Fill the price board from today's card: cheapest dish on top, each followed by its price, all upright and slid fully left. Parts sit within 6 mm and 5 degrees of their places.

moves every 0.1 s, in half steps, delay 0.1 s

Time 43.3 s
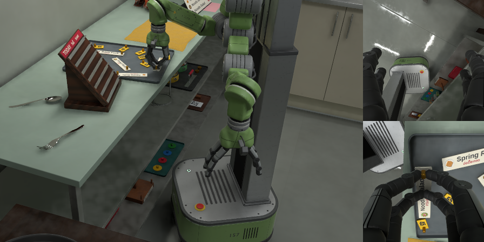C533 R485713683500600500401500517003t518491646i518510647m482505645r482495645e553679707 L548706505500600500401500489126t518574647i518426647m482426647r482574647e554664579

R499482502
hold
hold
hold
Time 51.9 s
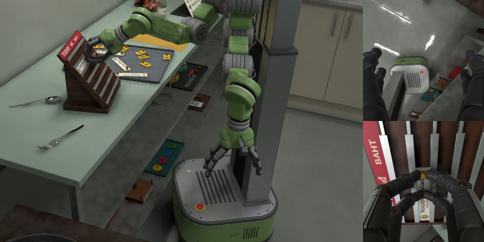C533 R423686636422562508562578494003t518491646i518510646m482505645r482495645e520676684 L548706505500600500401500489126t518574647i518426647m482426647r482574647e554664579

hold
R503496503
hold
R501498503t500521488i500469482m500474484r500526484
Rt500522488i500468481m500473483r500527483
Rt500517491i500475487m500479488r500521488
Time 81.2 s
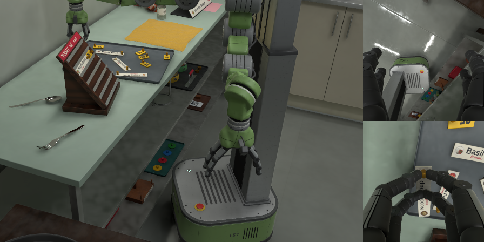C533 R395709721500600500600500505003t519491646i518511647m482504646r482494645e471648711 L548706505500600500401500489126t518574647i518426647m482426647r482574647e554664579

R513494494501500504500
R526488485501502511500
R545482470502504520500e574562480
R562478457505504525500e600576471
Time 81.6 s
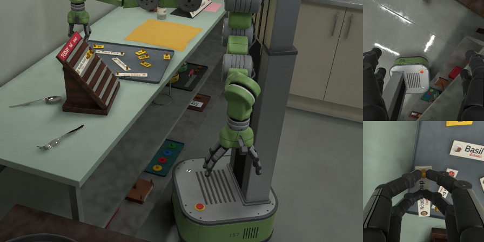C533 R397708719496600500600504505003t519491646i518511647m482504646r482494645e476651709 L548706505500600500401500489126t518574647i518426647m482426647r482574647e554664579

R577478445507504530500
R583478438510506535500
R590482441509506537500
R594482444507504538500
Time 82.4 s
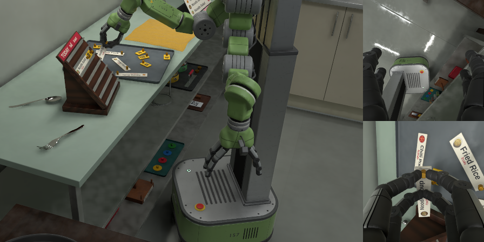C533 R432699697446584509584554500003t519491646i518511647m482504646r482494645e535678702 L548706505500600500401500489126t518574647i518426647m482426647r482574647e554665579

R585498450492500546500
R563510441494500544500
R534516446498500533500
R510516461501500521500
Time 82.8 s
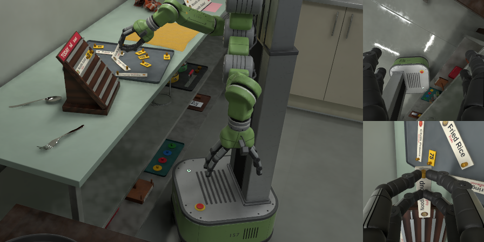C533 R450697686422562506562579497003t519491646i518511647m482504646r482494645e565679716 L548706505500600500401500489126t518574647i518426647m482426647r482574647e554665579

R499510479
hold
hold
R502500501
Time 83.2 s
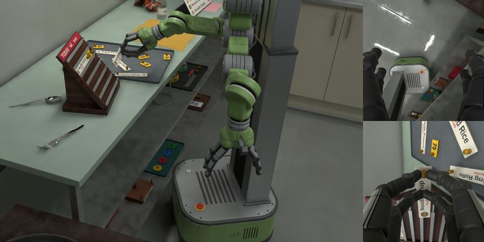C533 R451699680416554507554584497003t519491646i518511647m482504646r482494645e563680722 L548706505500600500401500489126t518574647i518426647m482426647r482574647e554665579

R500500500499500502500
R494506500
R487512502500502500500
R482514503500504500500
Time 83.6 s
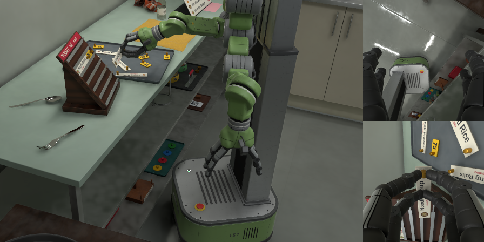C533 R450699680416553507553585497003t519491646i518511647m482504646r482494645e563680722 L548706505500600500401500489126t518574647i518426647m482426647r482574647e554665579

R483514501500504500500
R483512501
R485512501
R492512499
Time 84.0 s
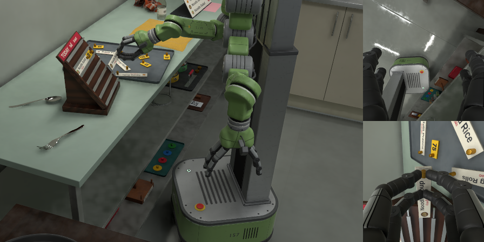C533 R446702680416553509553584496003t519491646i518511647m482504646r482494645e561682719 L548706505500600500401500489126t518574647i518426647m482426647r482574647e554665579

R500512500
R502510501499500497500
R504510501
R500506500499502496500
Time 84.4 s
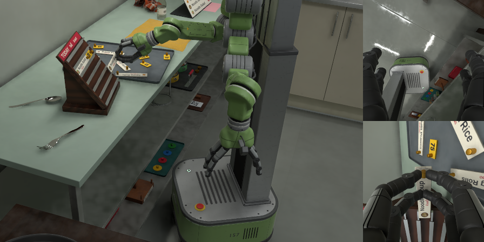C533 R445705680416554509554584496003t519491646i518511647m482504646r482494645e560683718 L548706505500600500401500489126t518574647i518426647m482426647r482574647e554665579

R495502496499500491500e483512486 Le500498500
R492498498498500487500
R492498498498500487500
hold
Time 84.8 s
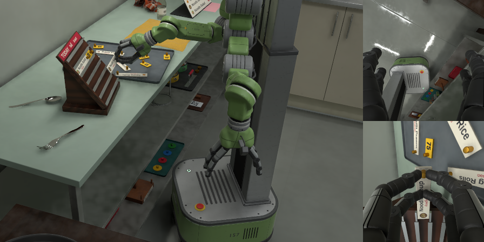C533 R444706679421560508560580494003t519491646i518511647m482504646r482494645e557684714 L548706505500600500401500489126t518574647i518426647m482426647r482574647e554664579

R498500499
hold
hold
hold
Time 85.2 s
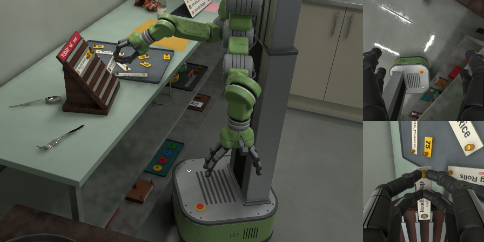C533 R444706678422562508561579494003t519491646i518511647m482504646r482494645e556684714 L548706505500600500401500489126t518574647i518426647m482426647r482574647e554664579

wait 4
R498500493
R498500480
R496498467498498499500
R496498455496496499500
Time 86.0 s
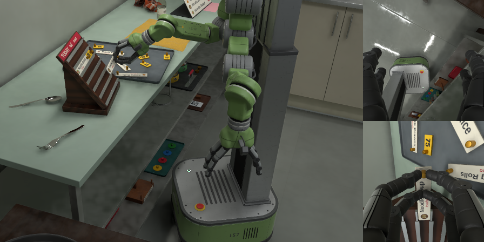C533 R444706676422562508561579494003t519491646i518511647m482504646r482494645e555685714 L548706505500600500401500489126t518574647i518426647m482426647r482574647e554664579

R495500437
R492500420
R490500406
R491498403
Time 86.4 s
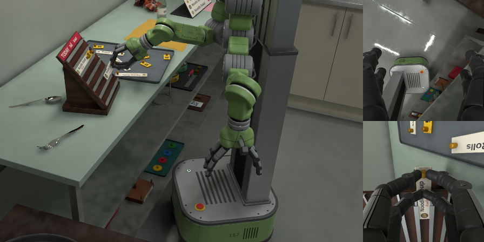C533 R442706660422562506562578494003t519491646i518511647m482504646r482494645e542687707 L548706505500600500401500489126t518574647i518426647m482426647r482574647e554664579

R491498403
R491498405
R494498422
R497498444
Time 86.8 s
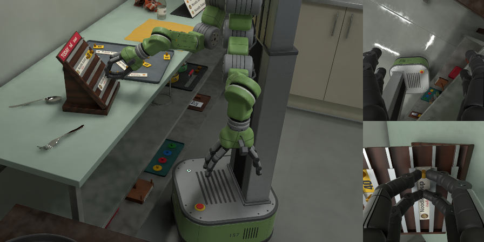C533 R440706641422562507562578494003t519491646i518511647m482504646r482494645e533687697 L548706505500600500401500489126t518574647i518426647m482426647r482574647e554664579

R498500468
R499500483
hold
hold
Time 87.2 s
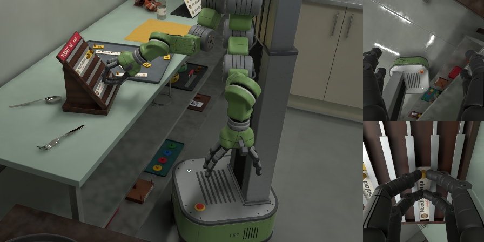C533 R439706632422562506562578494003t519491646i518511647m482504646r482494645e529686690 L548706505500600500401500489126t518574647i518426647m482426647r482574647e554664579

R501498503
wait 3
Rt500511495i500482492m500484492r500515493
R503498503t500499500i500499500m500499500r500501500
R504498501i500501500m500501500r500499500
R504496501t500499500i500501500m500501500r500499500
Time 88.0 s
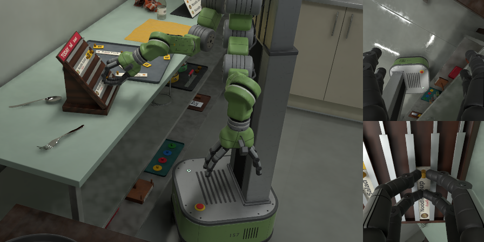C533 R439706632422562506562578494005t519490647i518511647m482504646r482493646e529686690 L548706505500600500401500489126t518574647i518426647m482426647r482574647e554664579

R508494502t500499499i500502499m500501499r500499499
R512490502t500498499i500502499m500502499r500498499
R515486500494506500500t500492500i500507499m500511500r500492500
R514484502484512499500t500489501i500510500m500515501r500487501
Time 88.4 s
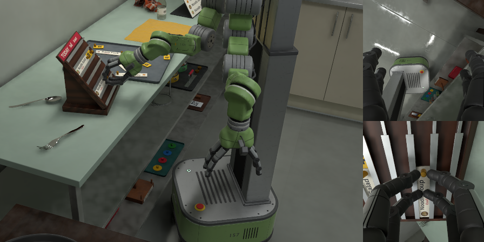C533 R441705631422562506562578494009t519488646i518514647m482507646r482491645e530686691 L548706505500600500401500489126t518574647i518426647m482426647r482574647e554664579

R518476510472522495500t500492500i500508500m500513501
R521470519461530492500i500504500m500508500
R521470532453538489500r500497500
R517474545451542488500
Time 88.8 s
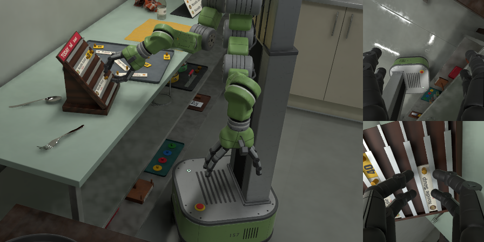C533 R444700633425566505562573469029t519478646i518523647m482521647r482479646e530686691 L548706505500600500401500489126t518574647i518426647m482426647r482574647e554664579

R509480556454544487500r500499500
R503484562454546487500
R498488565454548485500
R495492568457550484500
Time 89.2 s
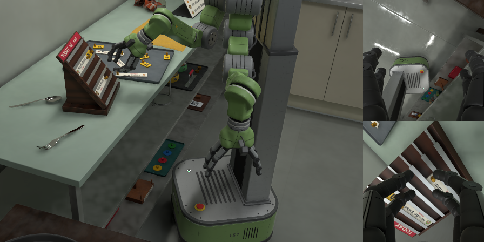C533 R447696644433574503550548428029t519478646i518523647m482523646r482478646e532686695 L548706505500600500401500489126t518574647i518426647m482426647r482574647e554664579

R489496568459550485500
R485500567461552485500
R481502565463554484500
R477504564466554483500
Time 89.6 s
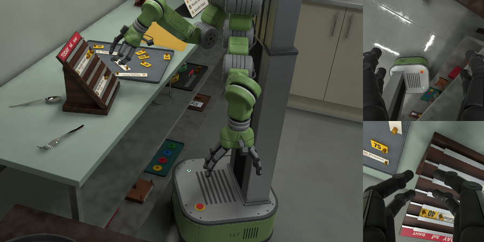C533 R445695658443582501521515403029t519478646i518523647m482523646r482478646e532686698 L548706505500600500401500489126t518574647i518426647m482426647r482574647e554664579

R473508558468554481500
R470512555468556481500
R466512552472558483500
R463514549475558481500
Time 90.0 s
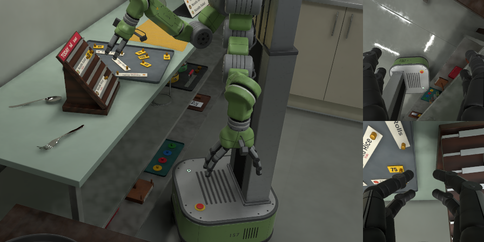C533 R439697671455589500480490403029t519478646i518523647m482523646r482478646e525685697 L548706505500600500401500489126t518574647i518426647m482426647r482574647e554664579

R461516542476558482500
R458518539478560483500
R455520536481562481500
R454522533483562482500
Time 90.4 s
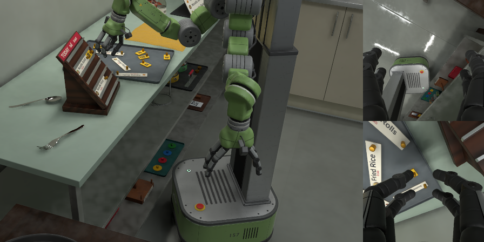C533 R431701680468595500437479425029t519478646i518523647m482523646r482478646e514683696 L548706505500600500401500489126t518574647i518426647m482426647r482574647e554664579

R452522531485560482500
R452524531487562481500
R450524530489562482500
R451524528493562483500
